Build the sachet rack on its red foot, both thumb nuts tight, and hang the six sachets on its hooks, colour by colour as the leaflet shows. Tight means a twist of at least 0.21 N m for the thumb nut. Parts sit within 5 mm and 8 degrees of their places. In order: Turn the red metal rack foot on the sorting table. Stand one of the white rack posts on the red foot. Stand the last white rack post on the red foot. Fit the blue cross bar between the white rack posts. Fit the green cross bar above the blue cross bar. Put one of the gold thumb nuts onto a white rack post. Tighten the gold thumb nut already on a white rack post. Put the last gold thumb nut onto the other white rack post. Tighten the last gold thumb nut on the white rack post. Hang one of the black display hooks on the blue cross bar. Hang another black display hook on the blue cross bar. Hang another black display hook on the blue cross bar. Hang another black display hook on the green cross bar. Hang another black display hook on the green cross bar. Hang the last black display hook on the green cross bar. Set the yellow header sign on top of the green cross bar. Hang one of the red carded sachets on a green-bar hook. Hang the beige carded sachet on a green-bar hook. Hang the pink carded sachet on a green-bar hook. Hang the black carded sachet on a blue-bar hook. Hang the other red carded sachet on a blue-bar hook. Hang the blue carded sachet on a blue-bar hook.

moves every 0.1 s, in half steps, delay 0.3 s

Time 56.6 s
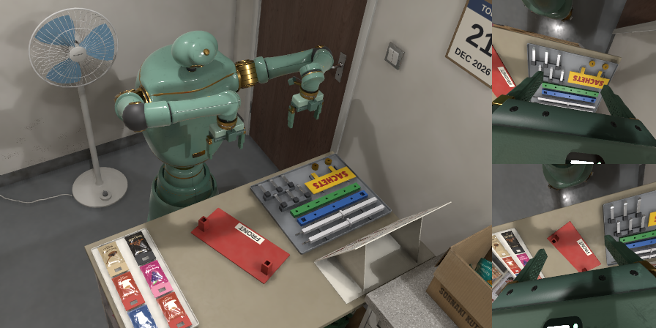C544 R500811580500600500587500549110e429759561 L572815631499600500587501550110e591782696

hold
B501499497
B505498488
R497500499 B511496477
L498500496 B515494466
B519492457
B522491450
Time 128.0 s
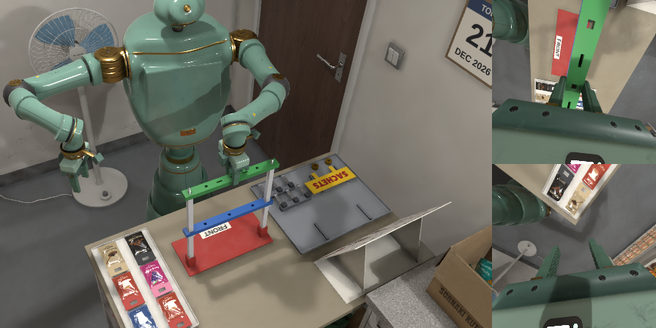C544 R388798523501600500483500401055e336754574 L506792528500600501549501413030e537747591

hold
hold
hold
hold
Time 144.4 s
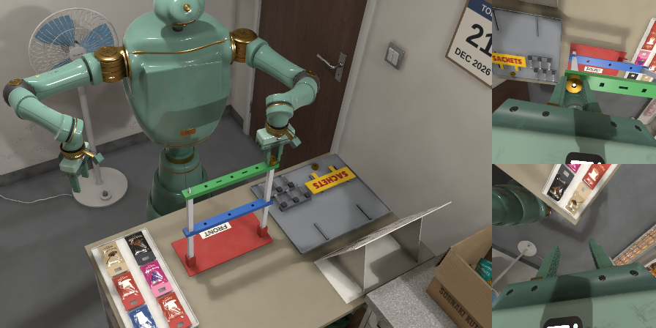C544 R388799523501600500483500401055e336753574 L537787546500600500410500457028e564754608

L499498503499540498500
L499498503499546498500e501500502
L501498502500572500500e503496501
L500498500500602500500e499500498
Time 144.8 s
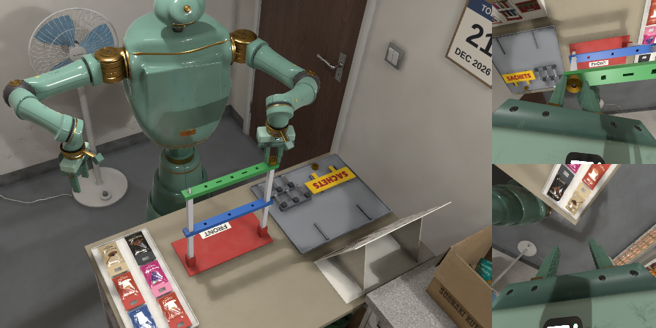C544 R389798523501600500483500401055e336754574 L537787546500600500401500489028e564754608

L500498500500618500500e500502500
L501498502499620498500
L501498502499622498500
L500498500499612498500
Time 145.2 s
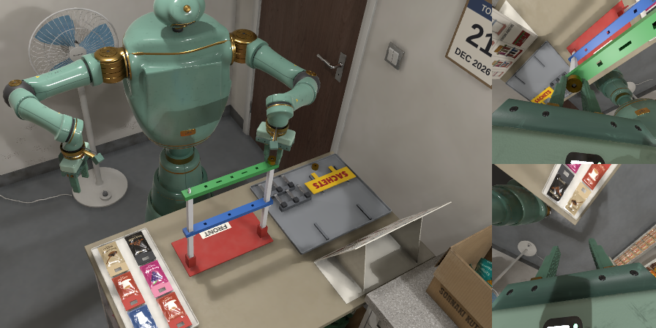C544 R389798523501600500483500401055e336754574 L537787546500600500411500546028e565754608

L500498500499572498500
L498498501499528498500
hold
hold
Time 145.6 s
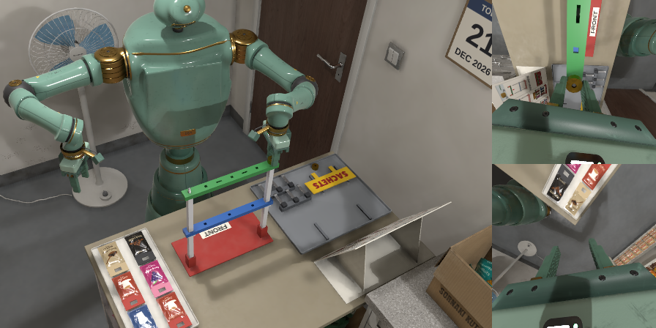C544 R389798523501600500483500401055e336754574 L537787546500600500473500596028e563759607

L500498500500500500514
hold
hold
hold
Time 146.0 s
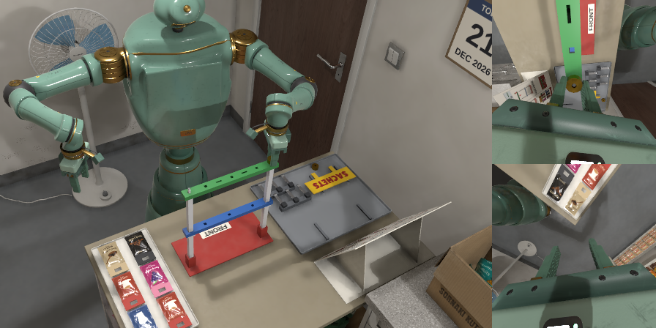C544 R389798523501600500483500401055e336754574 L537787546501600500479500598033e563759607

L501498502500492500500
L499498503500452500500
L499498503500406500500
L500498500500382500500e509468509
L500498500498378501500
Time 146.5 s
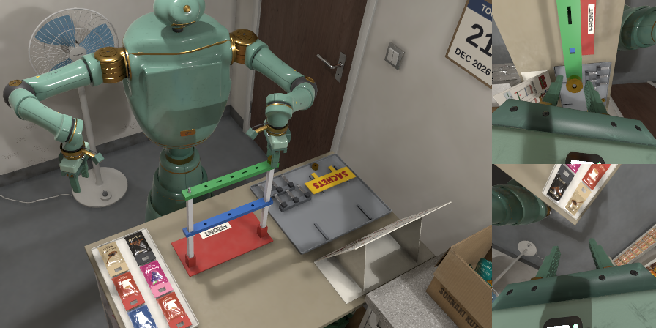C544 R388799523501600500483500401055e336754574 L537787546501600500477500597042e563759607

L501498502498380501500
L501498502498380501500
L501498502500380500500
L501498502501378502500
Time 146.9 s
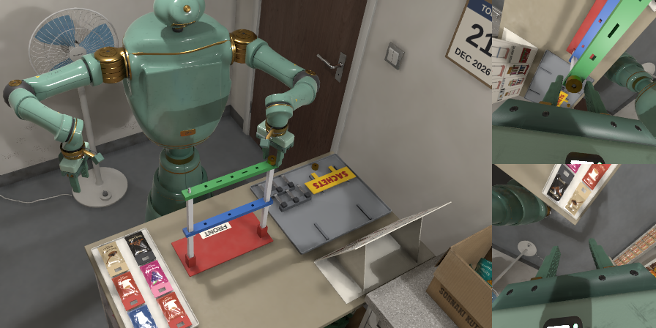C544 R388799523501600500483500401055e336754574 L537787546501600500416500554042e565753608

L500498500498378501500
L500498500498380501500
L498498501500378500500
L499498503500380500500
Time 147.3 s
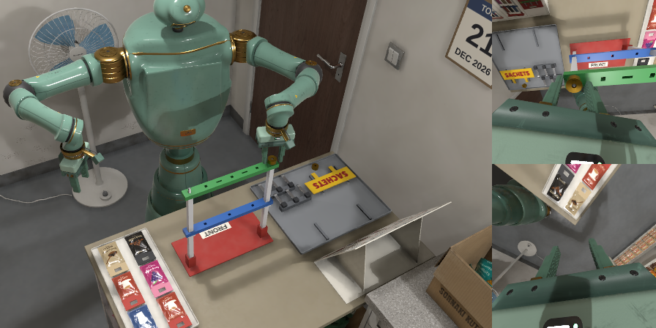C544 R388799523501600500483500401055e336754574 L537786546500600501405500469042e566745610

L500498500500378500500
L501498502498380501500
L501498502498380501500
L501500502498378501500
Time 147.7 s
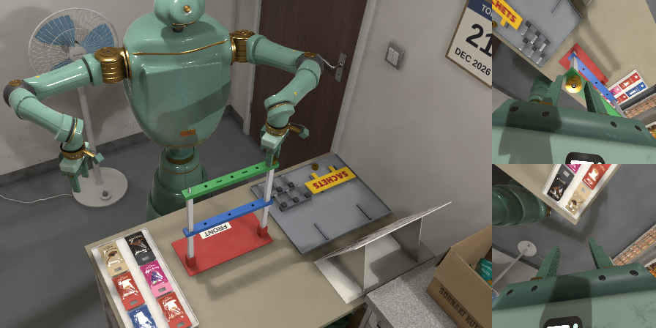C544 R389798523501600500483500401055e336754574 L537786546500600500464500407042e565737612

L500498500501378502500
L500498500501378502500
L500498500500378500500
L501500502500380500500
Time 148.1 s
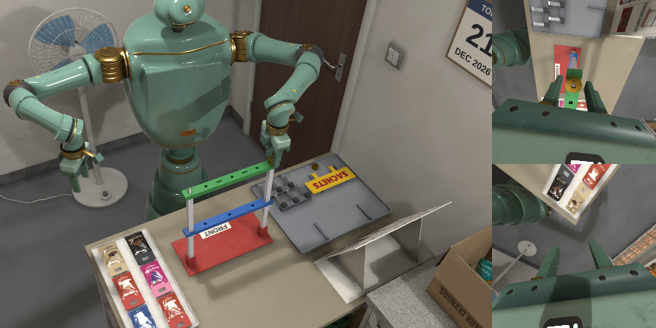C544 R389798523501600500483500401055e336754574 L537787546500600500549500413042e564730613

L499498503498378501500e495484503
L499498503498378501500e498492501
L500500500498378501500e498496501
L500500500500378500500e499502498
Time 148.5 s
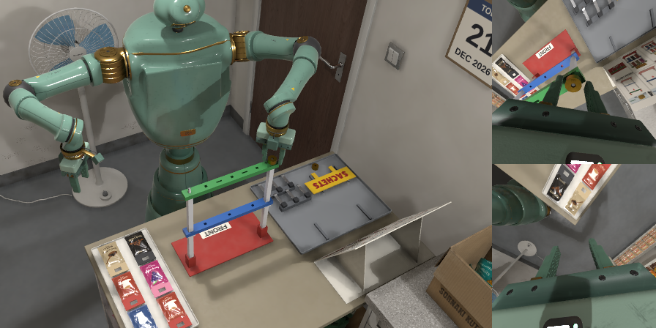C544 R388799523501600500483500401055e336754574 L537787546500600500598500483042e561724614

L500498500500380500500e500502500
L501498502498388501496e501498502
L501500502498426501500
L501498502500472500496
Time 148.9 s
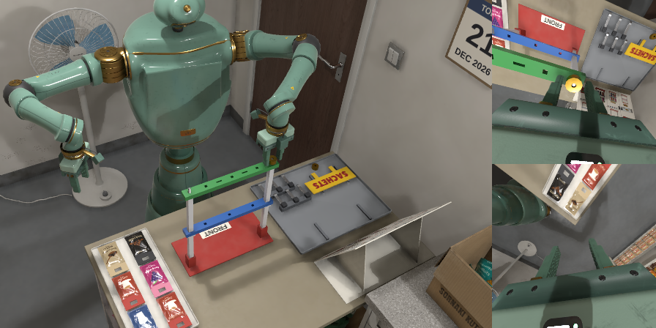C544 R389799523501600500483500401055e336754574 L537787546500600500575500566042e560723614

hold
L498500501500500500496
hold
L501500502500502500496
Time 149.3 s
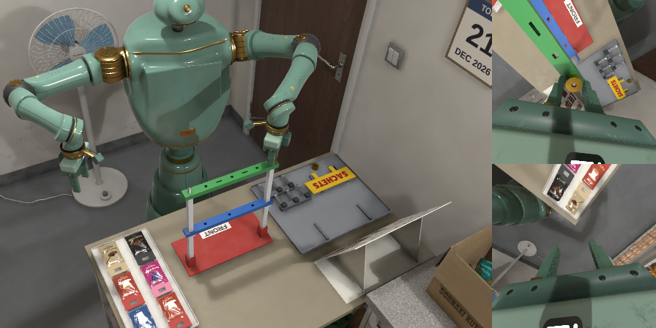C544 R389798523501600500483500401055e336754574 L537786546500600500530500595033e560722614

hold
L500500500500508500500
L498500501500546500500
L498500501500590500506
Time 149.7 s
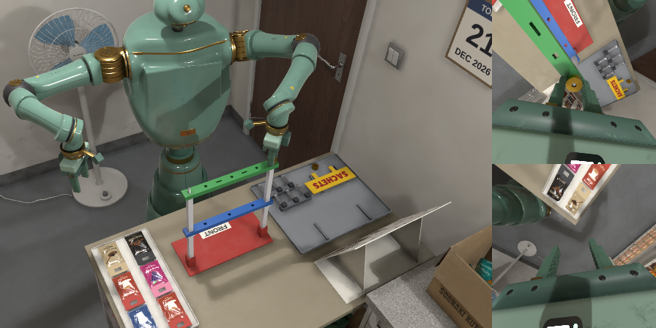C544 R388798523501600500483500401055e336754574 L537786546500600500531500595030e560722614

L500500500500612500500
L501500502500616500500
L499500503502618499500
L498500501502616499500
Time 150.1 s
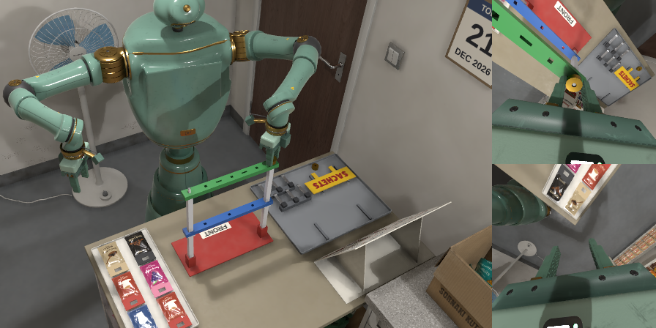C544 R388799523501600500483500401055e336754574 L537786546500600500560500580029e562725614

L500500500502616499500
L501500502500616500500
L501500502500618500500
L499500503500618500500
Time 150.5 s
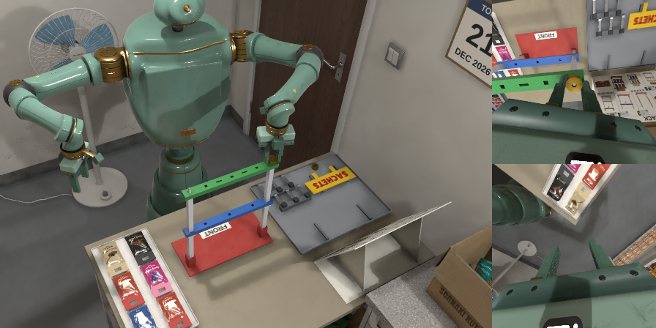C544 R388798523501600500483500401055e336754574 L537786546500600500600500508029e564733613

L498500501499616498500
L498500501499614498500
L500500500500616500500
L500500500500618500500
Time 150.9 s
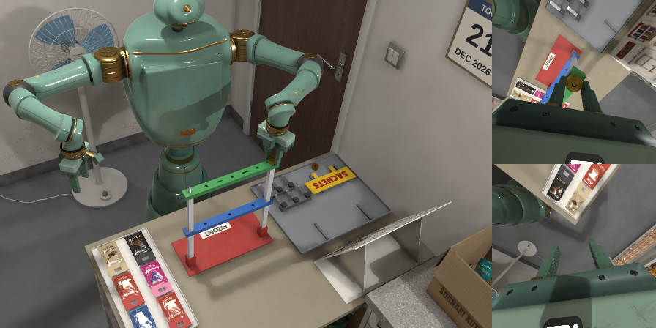C544 R389798523501600500483500401055e336754574 L537786546499600500572501430029e566740612

L501500502499616498500
L499500503499616498500
L498502501499616498500
L500502500500616500500
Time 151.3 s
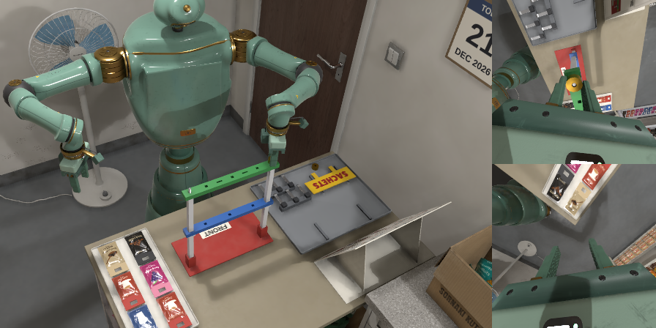C544 R388798523501600500483500401055e336754574 L537786546499600500496500400029e566747610

L500502500500616500500e495518494
L500502500500616500500e500502500
L500502500499616498500e500498500
L501502502499618498500e504500503
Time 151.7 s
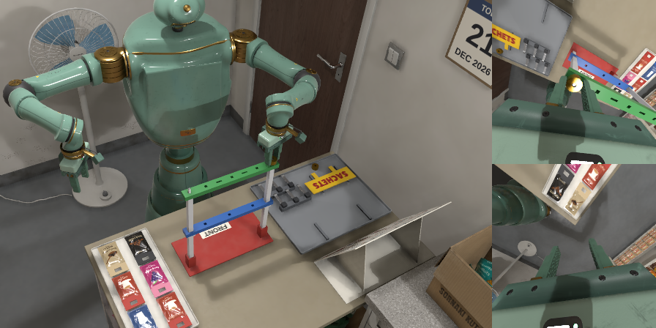C544 R388798523501600500483500401055e336754574 L537786546500600500422500437029e565754608

L498502501500616500500e500502500
L500502500502616499500
L500500500500616500506
L501500502500608500506
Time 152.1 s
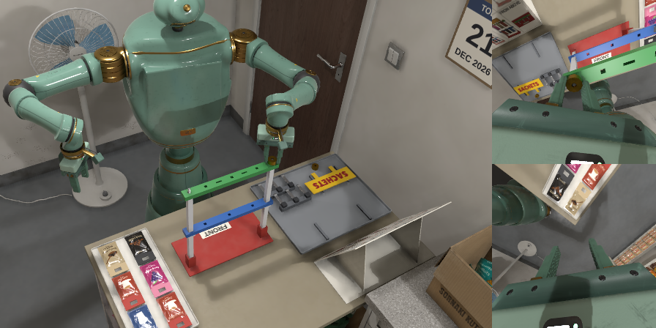C544 R388798523501600500483500401055e336754574 L537787546500600500401500517029e565754608

L498500501499570498500
L498500501
L500500500500504500500
hold
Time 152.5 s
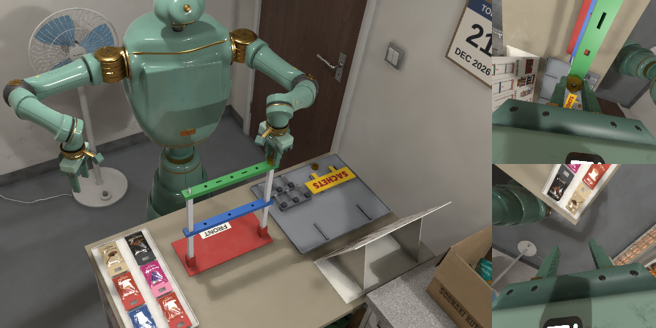C544 R388799523501600500483500401055e336754574 L537787546500600500445500584028e563758607

hold
hold
L499500503500500500514
hold
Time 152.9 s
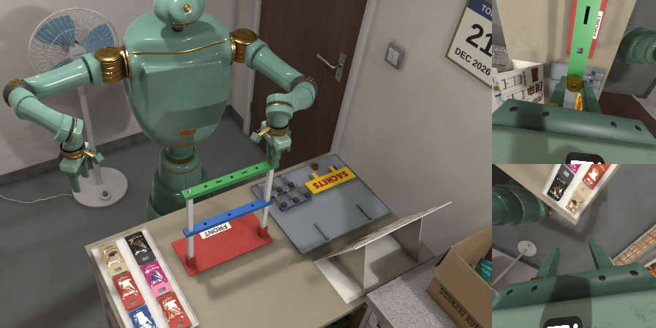C544 R388798523501600500483500401055e336754574 L537787546500600500456500590028e563759607

hold
hold
L500498500500474500500
L500498500500426500500
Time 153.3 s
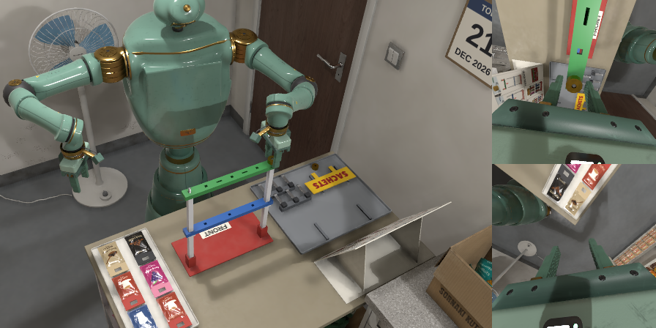C544 R388799523501600500483500401055e336754574 L537787546500600500456500590042e563759607

L500498500500392500500
L501500502500380500500
L501498502498378501500
L501498502498378501500
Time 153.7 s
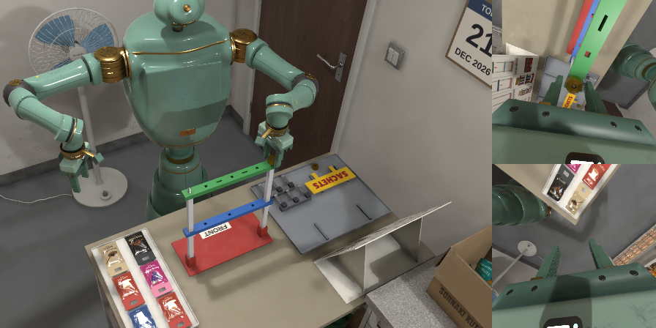C544 R388799523501600500483500401055e336754574 L537787546500600501428500570042e564757607

L501498502500380500500
L501498502500378500500
L498498501500378500500
L498498501498378501500
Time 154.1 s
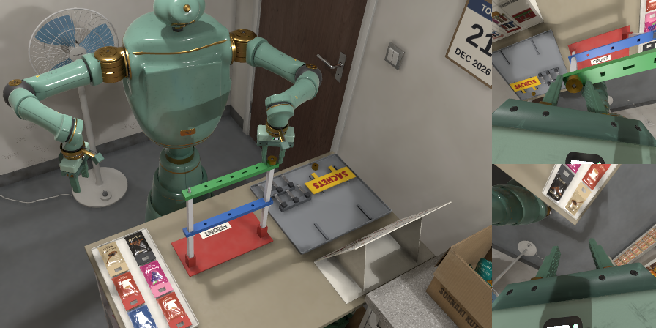C544 R388798523501600500483500401055e336754574 L537787546500600500401500489042e566749610

L500498500498378501500
L501498502500378500500
L501500502500378500500
L500500500500378500500
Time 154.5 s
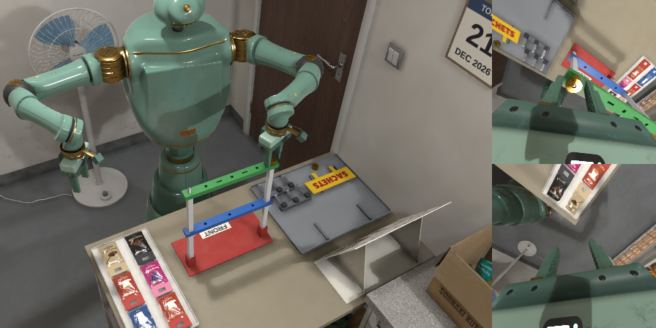C544 R388799523501600500483500401055e336754574 L537787546500600500445500416042e566741611

L498498501498378501500
L501498502498378501500
L501498502499380503500
L501498502501380502500e483458506
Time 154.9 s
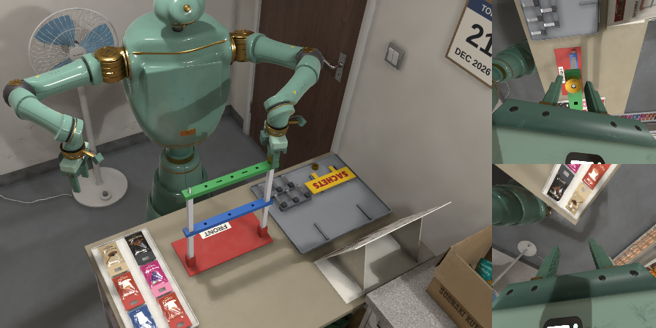C544 R388799523501600500483500401055e336754574 L537787546500600500531500405042e565734612

L500498500500380500500
L500498500500378500500e487476502
L498498501498380501500e498496501
L501500502498378501500e503502501
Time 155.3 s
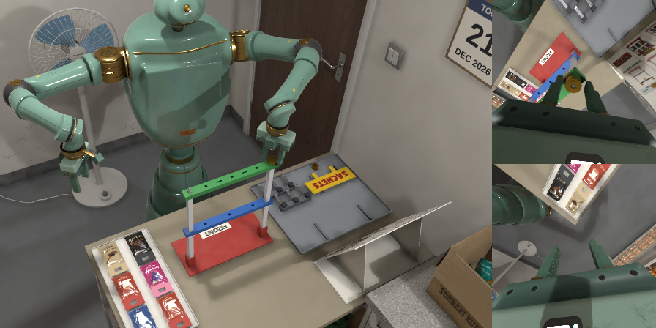C544 R389798523501600500483500401055e336754574 L537787546500600500593500464042e562726614

L501500502498378501500e498496501
L500498500498378501500e497496499
L498498501500378500500e497498499
L501498502500378500500e500500500
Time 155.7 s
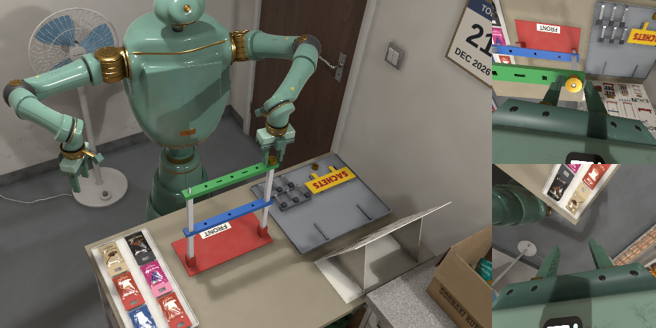C544 R389798523501600500483500401055e336754574 L537787546500600500587500549042e561723614

L501500502498406501496
L501500502498452501500
L500498500500486500496
hold
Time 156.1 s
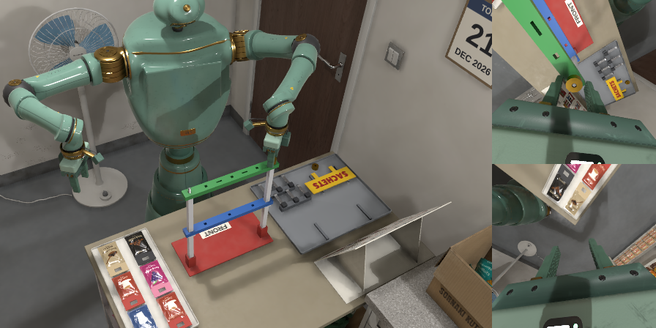C544 R388799523501600500483500401055e336754574 L537787546501600500519500598042e560723614

L500500500500502500496
hold
L499500503500500500496
hold
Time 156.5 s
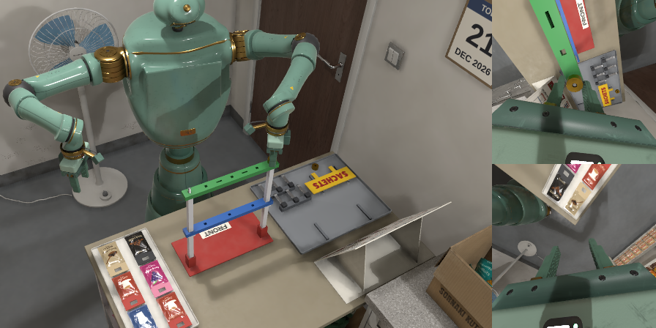C544 R388799523501600500483500401055e336754574 L537787546501600500506500600030e559722614

L500500500500526500500
L500500500500574500506
L501500502500608500500
L499500503500622500500
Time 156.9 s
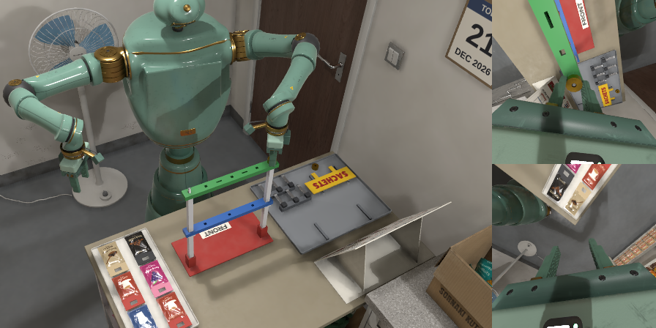C544 R388798523501600500483500401055e336754574 L537787546501600500508500600029e560722614

L498500501502622499500
L498500501502620499500
L500500500502620499500
L501500502502620499500
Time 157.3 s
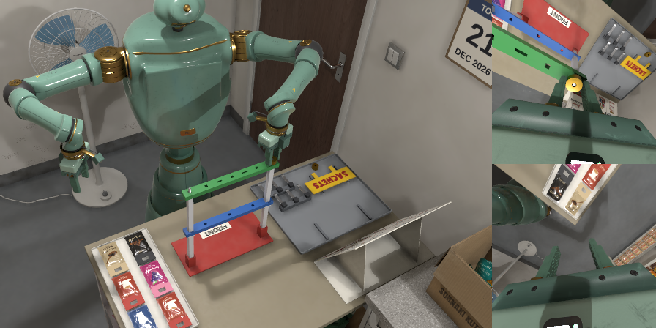C544 R389798523501600500483500401055e336754574 L537787546500600499575501566029e563728614

L501502502500622500500
L499502503500622500500
L499502503502620499500
L500502500501622497500
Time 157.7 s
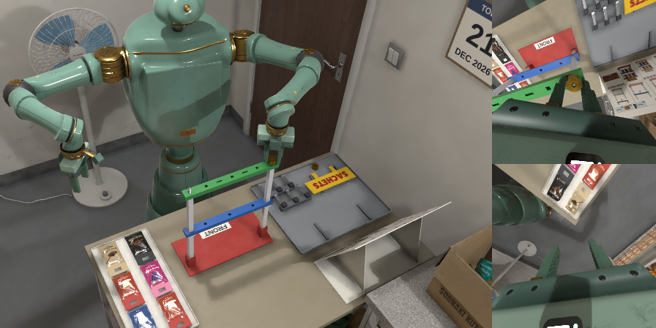C544 R388798523501600500483500401055e336754574 L537787546500600500599500484029e565735612

L500502500500622500500
L500502500500622500500
L498502501500622500500
L498502501499622498500
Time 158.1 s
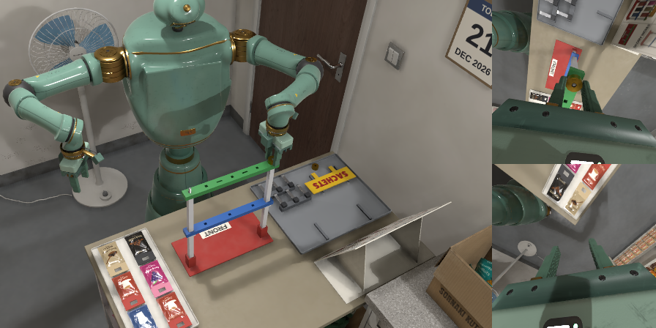C544 R388799523501600500483500401055e336754574 L537787546500600500550500413029e566743611

L498502501499620498500e492542488
L501502502500620500500e493534490
L500502500500620500500e496518495
L498502501499622498500e500504500
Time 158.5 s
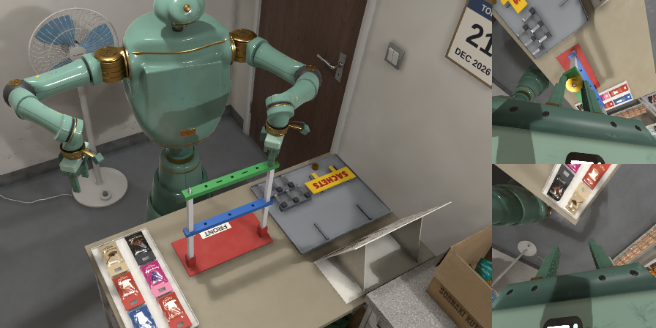C544 R388798523501600500483500401055e336754574 L537787546500600500464500407029e565750609

L498502501499622498500e500500500
L500502500500620500506e500502500
L500500500500620500500e500502500
L499500503500620500500e499502498
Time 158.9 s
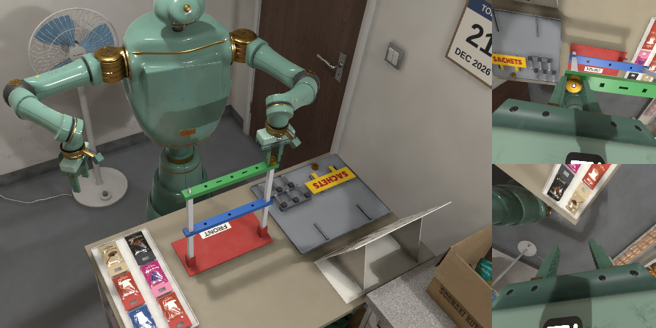C544 R388799523501600500483500401055e336754574 L537787546500600500405500468028e564754608

L499500503502624499500e500502500
L500500500501622497500
L500500500499596498500
L500500500500548500500
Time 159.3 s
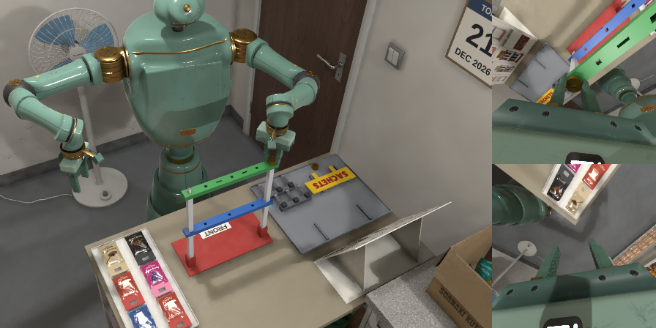C544 R389798523501600500483500401055e336754574 L537787546500600500415500552028e565755608

hold
hold
L500500500500500500515
L500500500500500500514
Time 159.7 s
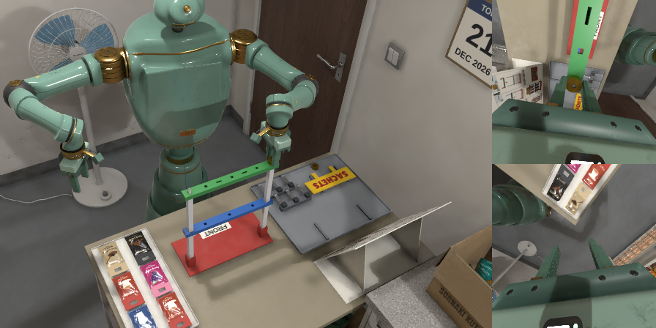C544 R389798523501600500483500401055e336754574 L537787546500600500455500589028e564757607

hold
L499500503
L499500503500492500500
L501500502500450500500
